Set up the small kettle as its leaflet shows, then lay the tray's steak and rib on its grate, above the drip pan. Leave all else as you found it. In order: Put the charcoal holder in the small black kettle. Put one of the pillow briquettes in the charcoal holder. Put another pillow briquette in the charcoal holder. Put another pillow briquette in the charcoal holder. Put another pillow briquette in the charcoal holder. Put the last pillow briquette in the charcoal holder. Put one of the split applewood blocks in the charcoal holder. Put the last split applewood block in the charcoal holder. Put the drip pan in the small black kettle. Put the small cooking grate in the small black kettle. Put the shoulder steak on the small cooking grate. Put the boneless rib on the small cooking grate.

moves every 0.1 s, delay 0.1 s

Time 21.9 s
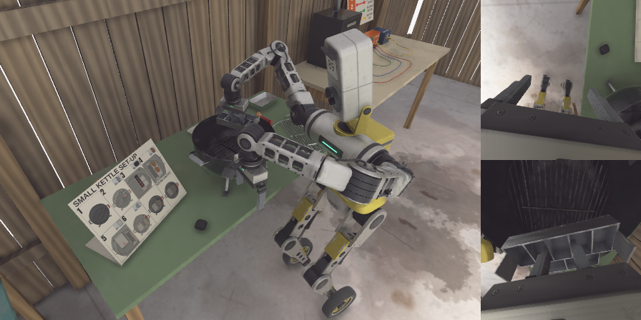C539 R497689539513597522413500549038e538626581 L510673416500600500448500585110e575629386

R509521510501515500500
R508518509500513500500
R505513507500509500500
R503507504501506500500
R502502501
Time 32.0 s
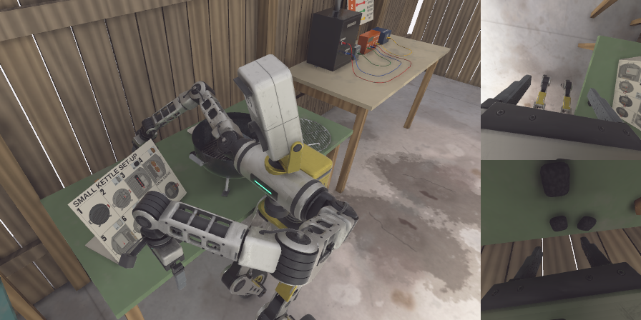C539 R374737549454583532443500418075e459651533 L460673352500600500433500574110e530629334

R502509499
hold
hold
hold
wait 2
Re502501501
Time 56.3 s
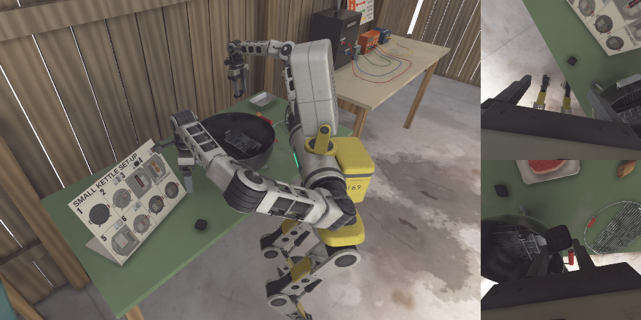C539 R499681590517597481561505579045e550617562 L462674433500600500491500600110e507629377

R506505444491503488500e499492493
R506512446491502488500e501501501
R506520449490502489500e496504503
R505526451490503489500
R505529452490503489500
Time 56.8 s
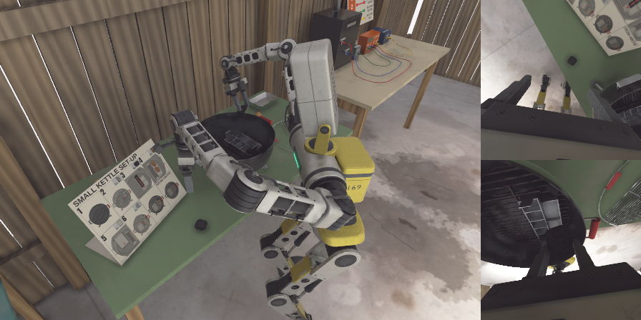C539 R503688561537586465566503575045e547616560 L462674433500600500491500600110e507629377

R505529452491503489500
R504528454491503489500
R504525458492502490500
R503519469494502493500
R502512480496502495500
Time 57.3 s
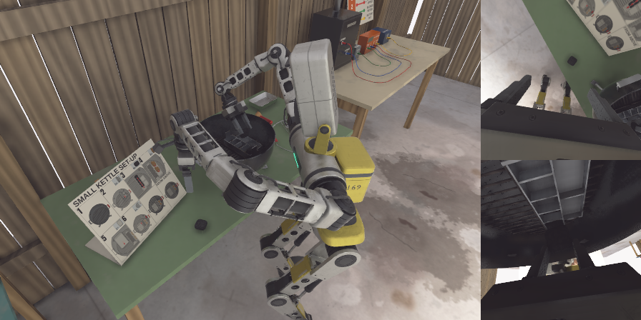C539 R506702538551571452569500573045e537622562 L462674433500600500491500600110e507629377

R501505490
R500502497499500500500
hold
hold
hold
hold
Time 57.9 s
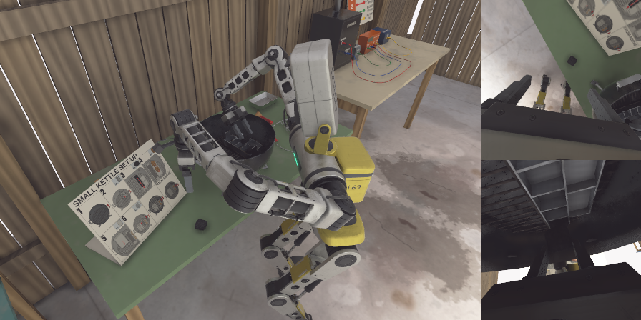C539 R506704536552570450569500572045e536623563 L462674433500600500491500600110e507629377

R499500500
R498500500
hold
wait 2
R501511500
R501523500e491509503
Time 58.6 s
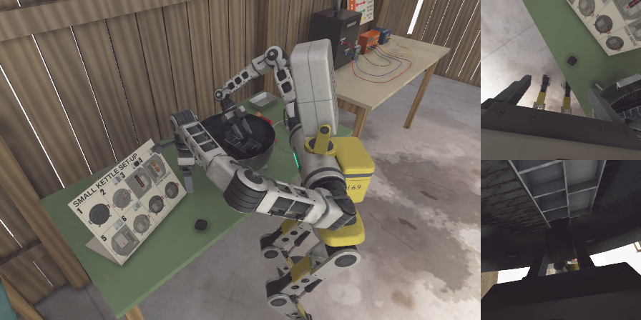C539 R506704536552570450569500572045e535624563 L462674433500600500491500600110e507629377

R501526500e489511503
R501523501
R500519501
R500514500
R499509500
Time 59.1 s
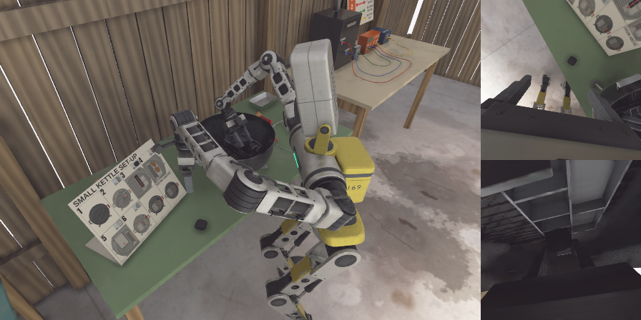C539 R506716536552569450569500572045e530630565 L462674433500600500491500600110e507629377

R500506500
hold
hold
R500502500500500500514 L500500500500500500464
hold
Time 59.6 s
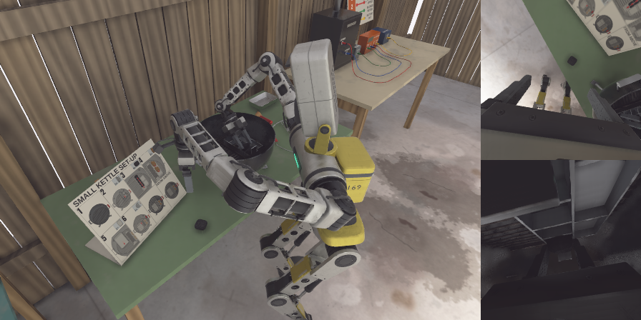C539 R506718536552569450569500572047e530631565 L462674433500600500491500600107e507629377

hold
L500500500
R500491500 L500505501501497498500
R499476501 L500515502504493495500
R498464502 L500523503506490493500
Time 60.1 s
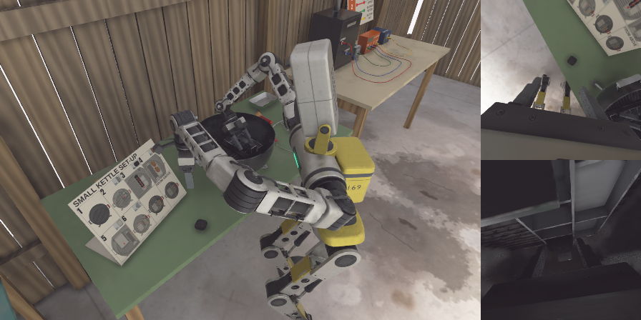C539 R506716536552569450569500572059e532628564 L462675433502600502488499599074e506631377

R497459504 L501527503507488491500
R495457506 L501528504507487490500
R494457508e509483490 L500528504507486491500
R494459508e507485490 L500527504508486491500
R494462507e505488492 L500527504508487491500
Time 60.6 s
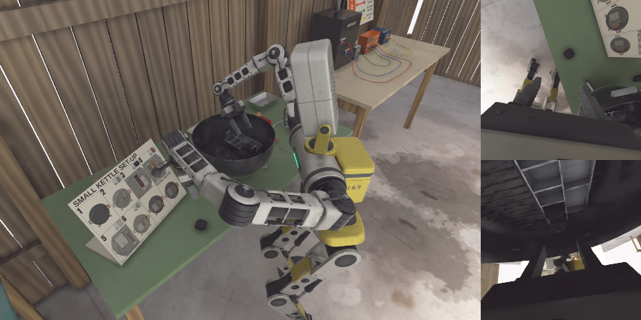C539 R504693539552570450569500572059e538619560 L462690435516597517463490592074e502642373

R495470506 L500527505507487491500
R497480504 L500527505507487491500
R499490502 L499527504508487491500
R499496501 L499526504508487491500
L499526504507487491500
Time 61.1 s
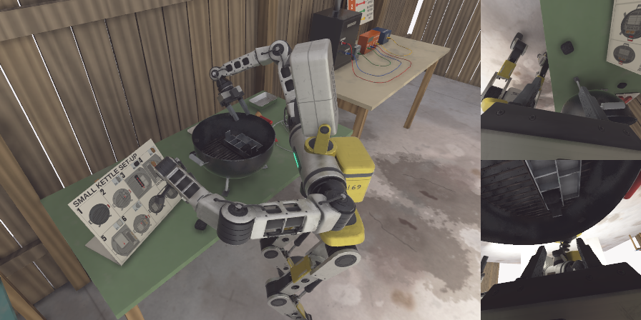C539 R502681541552570450569500572059e539616558 L462705438525590537440485578074e501654368

L499526505507487491500e500518494
L499526505508487491500
L498526504508486491500
L498526504507486490500
L498526504507487490500
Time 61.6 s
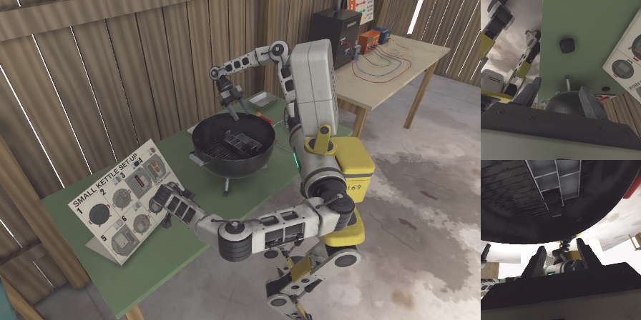C539 R502681541552569450569500572059e539616558 L461719440528578556420487558074e501666365

L498526504507487491500
L498526504508487491500
L498525504508487492500
L498524503507488492500
L498520503505490493500
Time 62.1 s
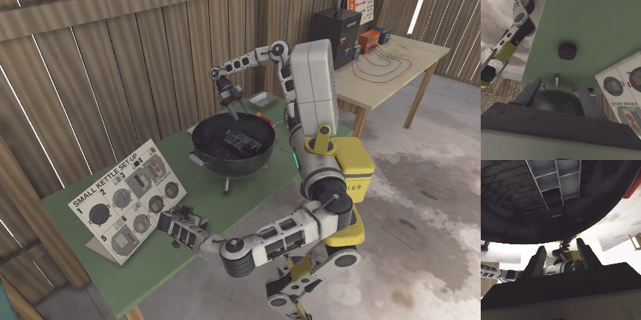C539 R502681541552569450569500572059e539616558 L460733442524564573406495535074e504680363

L498514502503493495500
L499507501502496498500
hold
hold
L500500500500500500500
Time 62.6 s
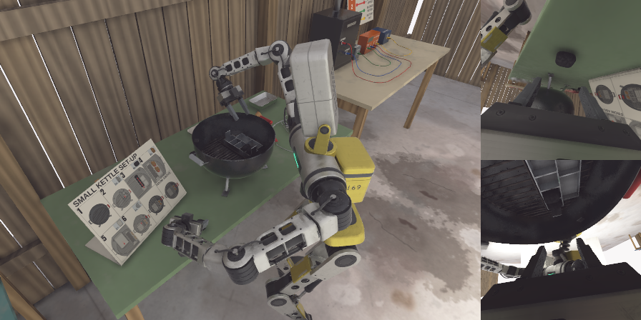C539 R502681541552569450569500572059e539616558 L459738443521559578404500526074e505683362

hold
L500509503
L501526507
L503536510
L503534510
L502526507
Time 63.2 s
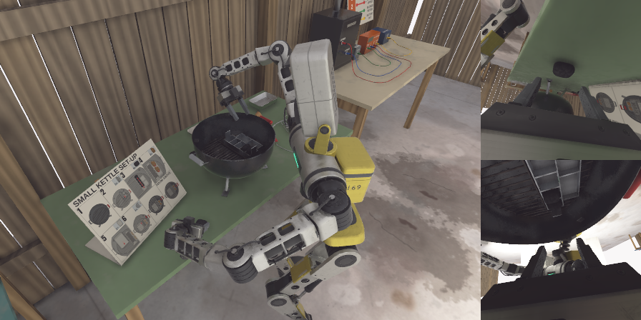C539 R502681541552569450569500572059e539616558 L460750446522559578404500527074e505691368

L501517504
L500508502
L500503501
hold
hold
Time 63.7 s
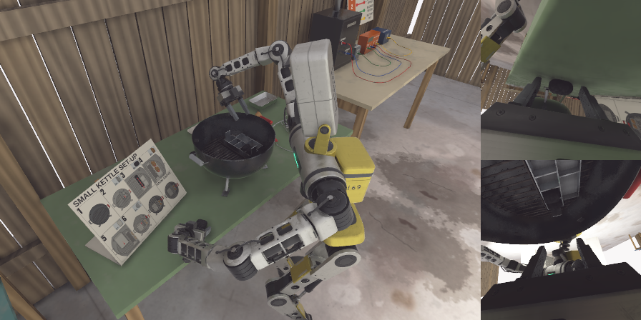C539 R502681541552569450569500572059e539616558 L460756448521559578404500526074e505694371

hold
L500499500500500500460
L500499500500500500460
L500500500500500500460
L500500500500500500460
L500500500500500500490
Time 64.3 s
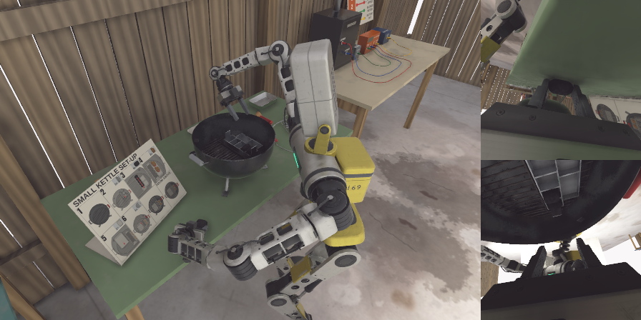C539 R502681541552569450569500572059e539616558 L460756448521559578404500527044e505694371

L500500500500500500490
L501492498500499499490e498492495
L503478496499497497500
L506470491498494495500
L511473486497491491500
L514477482496489489500
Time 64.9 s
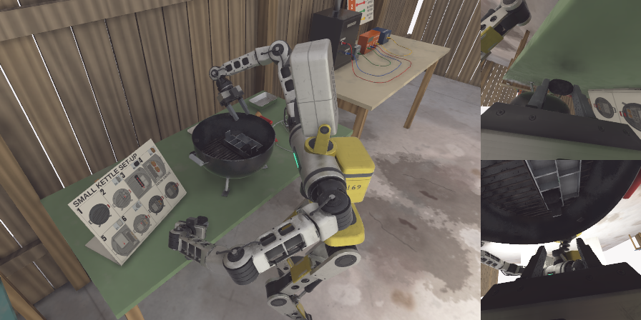C539 R502681541552569450569500572059e539616558 L463745444519560578402508517044e506685361

L516480480495488488500
L516481480495487487500
L516482480496487487500
L516482480496487488500
L516482480495487488500
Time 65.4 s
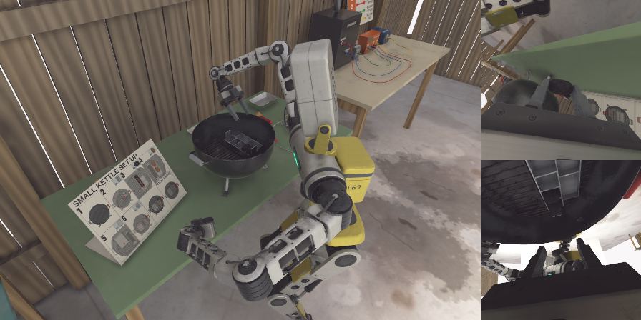C539 R502681541552569450569500572059e539616558 L472735434514562577405531492044e514674346

L516482480495487487500
L516482479495487487500e517477481
L516482479495487487500e519477483
L516481480495487487500e521478483
L516482480495487487500
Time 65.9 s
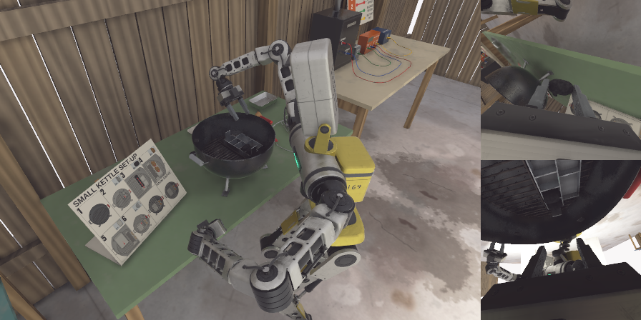C539 R502681541552569450569500572059e539616558 L481725423510566575421551465044e525662336

L516482480495487487500
L517481479495487488500
L517482479495487488500
L516482480495487487500
L516482480495488487500
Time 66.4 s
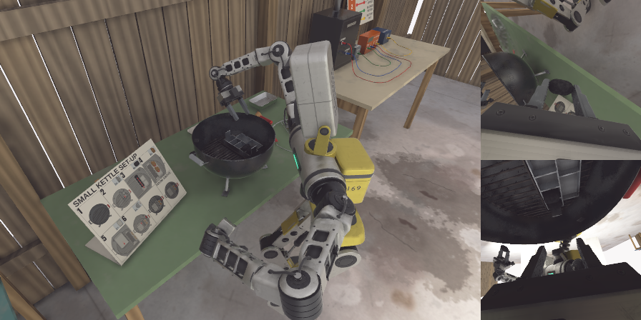C539 R502681541552569450569500572059e539617558 L491715411507570571447563443044e539655328

L516482479495487487500e527501488
L517482479495487487500
L517483479495487487500
L517482480495487487500
L516482480495487488500
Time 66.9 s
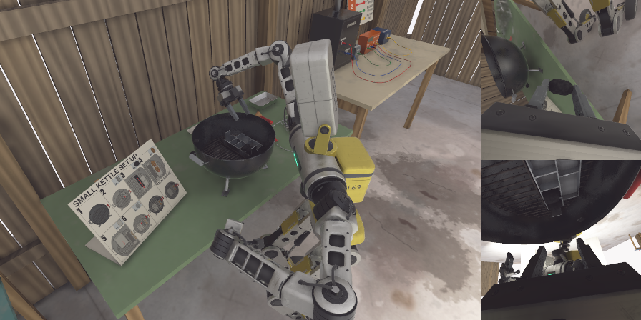C539 R502681541552569450569500572059e539616558 L500705400507574566479566428044e555656323

L516482480495487488500
L517482480495487487500
L517482479495487487500
L517481479495487487500
L517481479495487487500
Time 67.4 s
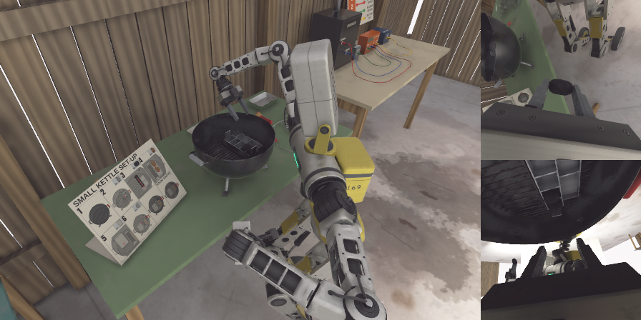C539 R502681541552569450569500572059e539616558 L510695389509578562514560422044e568662321

L517482480495487487500
L516481480496487487500
L516481480496487488500
L516482480495488488500
L514485484496490489500
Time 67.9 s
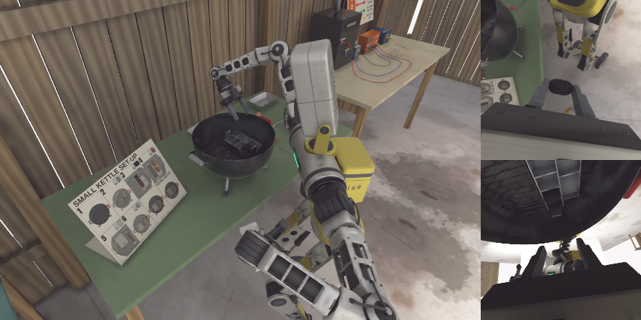C539 R502681541552569450569500572059e539616558 L519685378512581558546547425044e575667321

L509490489497493493500
L505494494499497496500
L502497498500499498500
hold
hold
